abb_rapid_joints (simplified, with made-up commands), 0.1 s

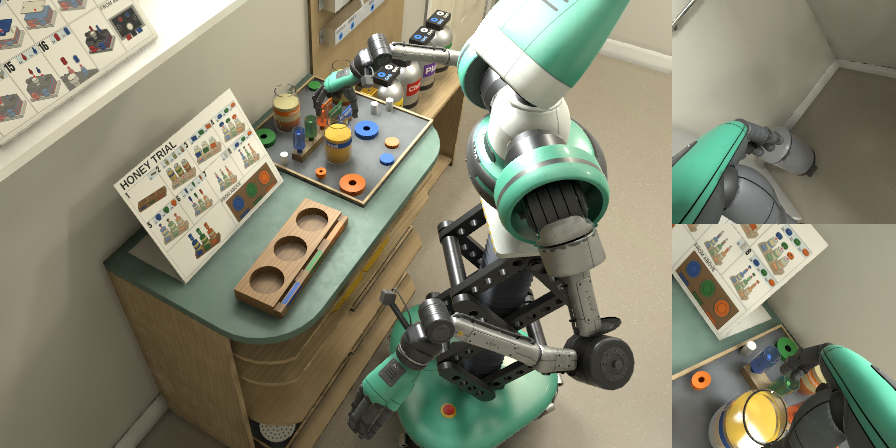R joints -25 51 30 131 44 -75 27, 385 -398 975, 1 0 -100, 98 -19 1, 82, tips 15 -2 125, 24 95 125, 6 96 125, -10 40 66, -21 39 59. L joints -24 40 34 133 29 -87 38, 350 455 970, -1 1 -100, -82 -57 0, 96, tips 15 12 123, 21 -106 124, 4 -106 125, -12 -107 122, -28 -104 102. Torso joints 318. Base. Camera 448 1001 2083, -3 -67 -74, -100 5 -1
T_ROB_R: MoveAbsJ [-24.8,51.3,30.4,131.1,44.2,-75.1,27.4], v10, fine, tool0;
T_ROB_R: g_MoveTo 82.4;
T_ROB_R: Set_thumb [15.1,-2.0,124.7];
T_ROB_R: Set_index [23.8,95.2,125.5];
T_ROB_R: Set_middle [6.0,95.5,125.3];
T_ROB_R: Set_ring [-10.2,39.7,66.0];
T_ROB_R: Set_little [-21.5,39.0,59.3];
T_ROB_L: MoveAbsJ [-23.7,40.5,34.3,132.7,29.3,-86.8,37.6], v10, fine, tool0;
T_ROB_L: g_MoveTo 96.0;
T_ROB_L: Set_thumb [15.1,12.0,123.1];
T_ROB_L: Set_index [21.1,-105.7,124.2];
T_ROB_L: Set_middle [4.0,-106.2,125.3];
T_ROB_L: Set_ring [-12.5,-106.9,121.5];
T_ROB_L: Set_little [-28.1,-104.4,102.2];
Set_torso [318.1];
Set_base [0.0,0.0,0.0];

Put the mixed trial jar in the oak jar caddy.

T_ROB_R: MoveAbsJ [-24.8,51.2,29.7,130.7,43.4,-75.0,27.7], v50, fine, tool0;
T_ROB_R: g_MoveTo 82.2;
T_ROB_R: Set_thumb [15.1,-1.2,124.2];
T_ROB_R: Set_index [23.8,95.4,125.4];
T_ROB_R: Set_middle [6.0,94.9,125.3];
T_ROB_R: Set_ring [-10.3,39.8,66.0];
T_ROB_R: Set_little [-20.9,39.1,59.9];
T_ROB_L: MoveAbsJ [-23.7,40.5,34.3,132.8,29.3,-86.9,37.6], v10, fine, tool0;
Set_base [0.2,0.0,0.0];
